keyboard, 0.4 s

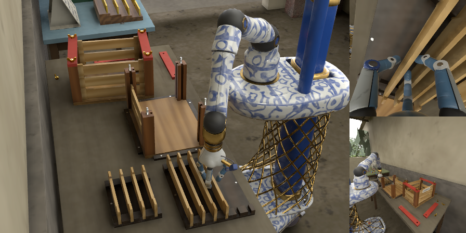R 126 1126 1156, 0 100 0, -96 0 -26, 36, tips 0 -26 146, 22 13 147, -22 13 147. Base. Camera 1953, 0 59 80, 100 0 0

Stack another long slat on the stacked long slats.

> x26 thumb 0 14 -1 index -11 -6 0 middle 11 -6 0
